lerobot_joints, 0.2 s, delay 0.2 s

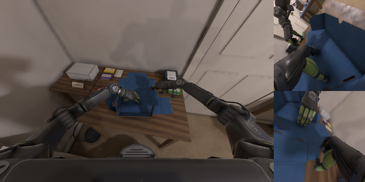R joints 49 39 -65 70 101 -40 -63, 565 -166 802, 19 13 -97, 39 90 20, 26, tips 16 18 108, 16 76 108, 6 43 74, -10 40 65, -21 39 58. L joints 42 26 -60 80 74 -56 -61, 481 42 775, 18 -2 -98, 4 100 -1, 95, tips 15 9 124, 21 -102 125, 4 -101 125, -12 -102 122, -28 -101 104. Torso joints 451. Base. Head 0 52. Camera 94 0 1413, 62 0 -79, 0 -100 0
{"right_j1.pos": 49.0, "right_j2.pos": 39.0, "right_j3.pos": -64.6, "right_j4.pos": 69.8, "right_j5.pos": 100.6, "right_j6.pos": -39.8, "right_j7.pos": -63.4, "right_grip.pos": 27, "right_thumb_x.pos": 15.6, "right_thumb_y.pos": 18.4, "right_thumb_z.pos": 108.0, "right_index_x.pos": 16.1, "right_index_y.pos": 75.7, "right_index_z.pos": 107.8, "right_middle_x.pos": 6.1, "right_middle_y.pos": 43.3, "right_middle_z.pos": 73.6, "right_ring_x.pos": -9.8, "right_ring_y.pos": 40.1, "right_ring_z.pos": 64.9, "right_little_x.pos": -21.5, "right_little_y.pos": 39.4, "right_little_z.pos": 58.5, "left_j1.pos": 42.3, "left_j2.pos": 25.6, "left_j3.pos": -59.8, "left_j4.pos": 79.6, "left_j5.pos": 74.3, "left_j6.pos": -56.2, "left_j7.pos": -60.9, "left_grip.pos": 99, "left_thumb_x.pos": 15.0, "left_thumb_y.pos": 8.7, "left_thumb_z.pos": 123.8, "left_index_x.pos": 21.0, "left_index_y.pos": -101.7, "left_index_z.pos": 125.4, "left_middle_x.pos": 4.0, "left_middle_y.pos": -101.1, "left_middle_z.pos": 125.1, "left_ring_x.pos": -12.2, "left_ring_y.pos": -102.1, "left_ring_z.pos": 122.0, "left_little_x.pos": -27.9, "left_little_y.pos": -101.2, "left_little_z.pos": 104.1, "t1.pos": 450.6, "forward.pos": 0.0, "left.pos": 0.0, "turn_left.pos": 0.0, "pan.pos": -0.1, "tilt.pos": 52.1}

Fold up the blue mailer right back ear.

{"right_j1.pos": 47.6, "right_j2.pos": 31.3, "right_j3.pos": -61.2, "right_j4.pos": 55.9, "right_j5.pos": 104.5, "right_j6.pos": -43.3, "right_j7.pos": -79.9, "right_grip.pos": 32, "right_thumb_x.pos": 15.4, "right_thumb_y.pos": 14.7, "right_thumb_z.pos": 107.7, "right_index_x.pos": 15.5, "right_index_y.pos": 78.7, "right_index_z.pos": 107.9, "right_middle_x.pos": 6.1, "right_middle_y.pos": 43.4, "right_middle_z.pos": 74.6, "right_ring_x.pos": -9.8, "right_ring_y.pos": 40.1, "right_ring_z.pos": 65.9, "right_little_x.pos": -21.4, "right_little_y.pos": 39.4, "right_little_z.pos": 59.1, "left_j1.pos": 41.9, "left_j2.pos": 25.0, "left_j3.pos": -60.6, "left_j4.pos": 78.0, "left_j5.pos": 73.1, "left_j6.pos": -55.7, "left_j7.pos": -61.0, "left_grip.pos": 84, "left_thumb_x.pos": 17.0, "left_thumb_y.pos": -3.4, "left_thumb_z.pos": 125.8, "left_index_x.pos": 21.0, "left_index_y.pos": -91.8, "left_index_z.pos": 126.4, "left_middle_x.pos": 3.2, "left_middle_y.pos": -101.7, "left_middle_z.pos": 125.1, "left_ring_x.pos": -12.3, "left_ring_y.pos": -101.9, "left_ring_z.pos": 122.0, "left_little_x.pos": -27.9, "left_little_y.pos": -101.1, "left_little_z.pos": 104.2, "t1.pos": 450.2, "forward.pos": 0.0, "left.pos": -0.1, "turn_left.pos": 0.0, "pan.pos": -0.1, "tilt.pos": 52.1}
